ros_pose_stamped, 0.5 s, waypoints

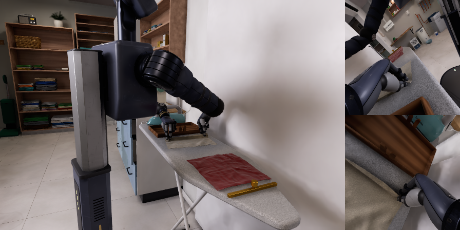R 569 61 900, -11 -39 -91, 25 88 -40, 0, tips 15 39 125, 22 49 125, 6 50 126, -11 42 56, -22 42 51. L 345 123 902, -10 -39 -91, 24 88 -41, 0, tips 14 -39 125, 23 -48 125, 6 -48 126, -10 -43 56, -22 -42 51. Base. Camera -295 -763 1289, 59 78 -23, 80 -60 3
right_pose: {position: {x: 0.5693, y: 0.0610, z: 0.9005}, orientation: {x: -0.133, y: -0.969, z: 0.205, w: 0.028}}
right_gripper: {position: 0.0000}
right_thumb: {thumb_x: 0.0147, thumb_y: 0.0389, thumb_z: 0.1253}
right_index: {index_x: 0.0220, index_y: 0.0493, index_z: 0.1253}
right_middle: {middle_x: 0.0063, middle_y: 0.0498, middle_z: 0.1261}
right_ring: {ring_x: -0.0105, ring_y: 0.0423, ring_z: 0.0562}
right_little: {little_x: -0.0221, little_y: 0.0418, little_z: 0.0511}
left_pose: {position: {x: 0.3455, y: 0.1230, z: 0.9022}, orientation: {x: -0.132, y: -0.969, z: 0.206, w: 0.026}}
left_gripper: {position: 0.0000}
left_thumb: {thumb_x: 0.0139, thumb_y: -0.0390, thumb_z: 0.1252}
left_index: {index_x: 0.0233, index_y: -0.0482, index_z: 0.1250}
left_middle: {middle_x: 0.0058, middle_y: -0.0481, middle_z: 0.1257}
left_ring: {ring_x: -0.0102, ring_y: -0.0428, ring_z: 0.0562}
left_little: {little_x: -0.0220, little_y: -0.0418, little_z: 0.0510}
base: {forward: 0.0000, left: 0.0000, turn_left: 0.000}

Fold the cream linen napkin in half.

right_pose: {position: {x: 0.5722, y: 0.0650, z: 0.9355}, orientation: {x: -0.134, y: -0.981, z: 0.140, w: 0.017}}
right_gripper: {position: 0.0286}
right_thumb: {thumb_x: 0.0150, thumb_y: 0.0259, thumb_z: 0.1242}
right_index: {index_x: 0.0237, index_y: 0.0681, index_z: 0.1250}
right_middle: {middle_x: 0.0063, middle_y: 0.0675, middle_z: 0.1255}
right_ring: {ring_x: -0.0096, ring_y: 0.0405, ring_z: 0.0637}
right_little: {little_x: -0.0213, little_y: 0.0387, little_z: 0.0589}
left_pose: {position: {x: 0.3445, y: 0.1300, z: 0.9372}, orientation: {x: -0.134, y: -0.981, z: 0.140, w: 0.016}}
left_gripper: {position: 0.0281}
left_thumb: {thumb_x: 0.0147, thumb_y: -0.0248, thumb_z: 0.1243}
left_index: {index_x: 0.0234, index_y: -0.0688, index_z: 0.1251}
left_middle: {middle_x: 0.0062, middle_y: -0.0683, middle_z: 0.1244}
left_ring: {ring_x: -0.0101, ring_y: -0.0401, ring_z: 0.0646}
left_little: {little_x: -0.0210, little_y: -0.0391, little_z: 0.0589}
